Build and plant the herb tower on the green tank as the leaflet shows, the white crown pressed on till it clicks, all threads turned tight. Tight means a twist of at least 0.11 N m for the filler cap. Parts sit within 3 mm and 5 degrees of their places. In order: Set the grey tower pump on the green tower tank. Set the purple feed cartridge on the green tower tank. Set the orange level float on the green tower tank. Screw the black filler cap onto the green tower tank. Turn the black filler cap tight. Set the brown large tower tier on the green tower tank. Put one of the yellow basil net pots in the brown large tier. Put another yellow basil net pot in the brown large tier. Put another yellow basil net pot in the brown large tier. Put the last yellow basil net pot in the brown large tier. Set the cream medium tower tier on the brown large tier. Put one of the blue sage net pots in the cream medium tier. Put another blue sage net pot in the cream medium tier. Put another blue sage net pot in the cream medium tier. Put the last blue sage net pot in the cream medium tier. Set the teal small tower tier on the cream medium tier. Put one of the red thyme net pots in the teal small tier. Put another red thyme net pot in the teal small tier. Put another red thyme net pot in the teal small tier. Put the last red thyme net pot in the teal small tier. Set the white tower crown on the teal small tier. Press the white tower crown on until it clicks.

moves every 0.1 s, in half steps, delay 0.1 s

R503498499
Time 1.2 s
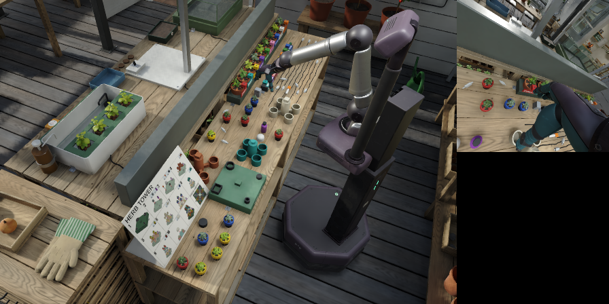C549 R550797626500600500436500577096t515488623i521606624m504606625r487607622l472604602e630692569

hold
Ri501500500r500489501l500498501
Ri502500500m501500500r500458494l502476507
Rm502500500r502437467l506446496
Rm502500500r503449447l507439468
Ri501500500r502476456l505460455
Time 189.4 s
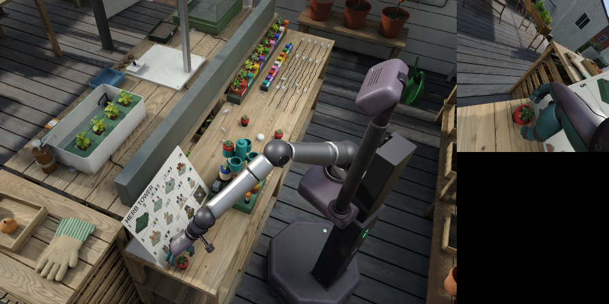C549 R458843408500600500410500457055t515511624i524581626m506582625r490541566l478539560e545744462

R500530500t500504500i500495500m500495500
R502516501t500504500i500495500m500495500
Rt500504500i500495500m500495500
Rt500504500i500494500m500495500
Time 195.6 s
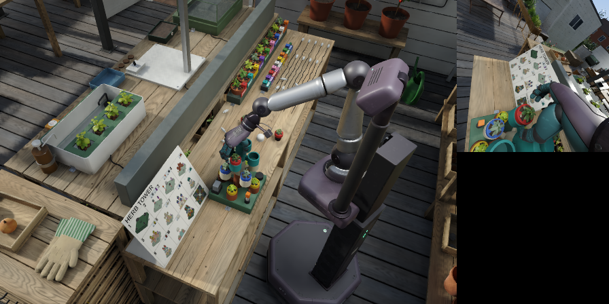C549 R510777492500600499409500457069t515504624i524588626m506589625r490541561l478540555e615690505

R543398560500528500500t500501500r500499505l500500503
R562426590500540500500l500500502
R574458607500550500500
R580494617500554500500
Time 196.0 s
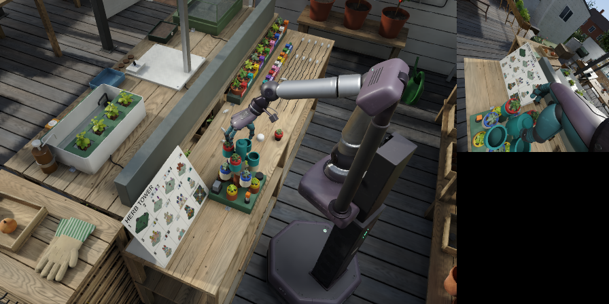C549 R518764503500600499403500475069t515505624i524589626m506589626r490540566l478540558e623688485

R581520619500556500500l501500501
R578546618500554500500
R575564614500552500500l501499501
R573578609500550500500
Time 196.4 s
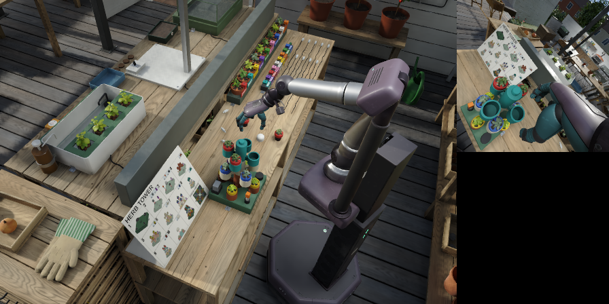C549 R529769521500600499400500504069t515505624i524589626m506589626r490540566l479540559e624689475

R570586605501548498500
R568592600503546499500
R567596597503546499500
R565598597503546499500
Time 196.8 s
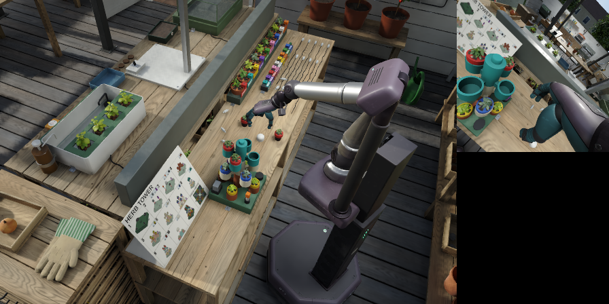C549 R540783538500600499404500529069t515505624i524589626m506589626r490540566l479539559e623689480

R565598597500544500500
R565598597500544500500
R565600597500544500500
R564600594503544499500
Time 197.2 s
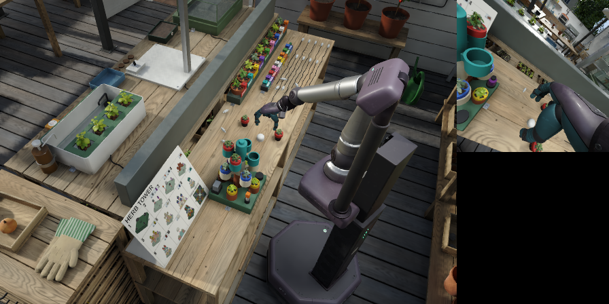C549 R549798553499600499414500552069t515505624i524589626m506589626r490540566l479539559e622688495

R564600594503544499500
R564598594503544499500
R564598594501544498500
R566598595501546498500
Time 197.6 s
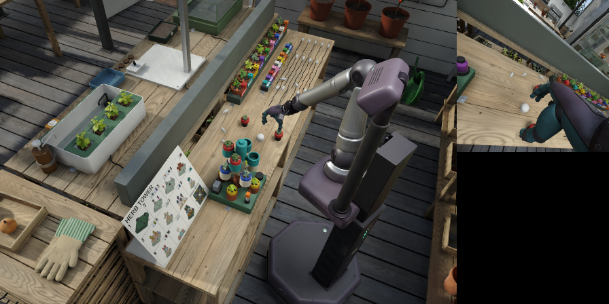C549 R559814568499600499429500571069t515505624i524589626m506589626r490540566l479539559e620692515

R564598594501544498500
R562594590503542499500
R556586583503538499500
R546570568503532499500
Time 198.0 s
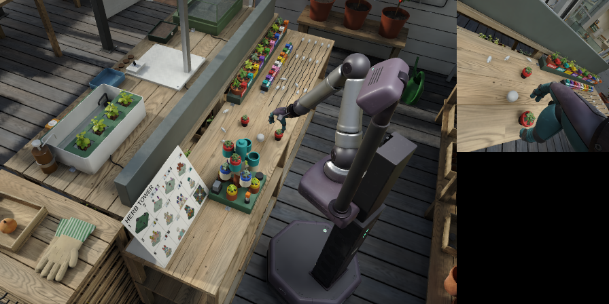C549 R569829583500600499447500585069t515505624i524589626m506589626r490540566l479539559e619700533

R534552549502524501500
R521530530502516501500
hold
R505504504
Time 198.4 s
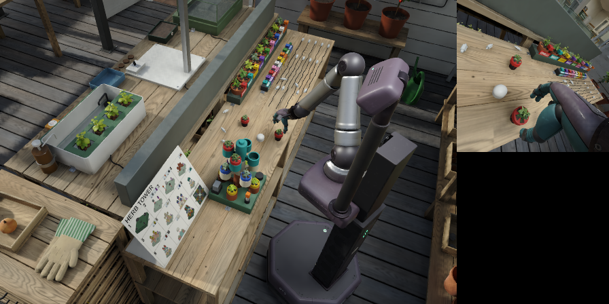C549 R573836589500600500457500590069t515505624i524589626m506589626r490540566l479539559e619705541

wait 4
R499500497
hold
hold
hold
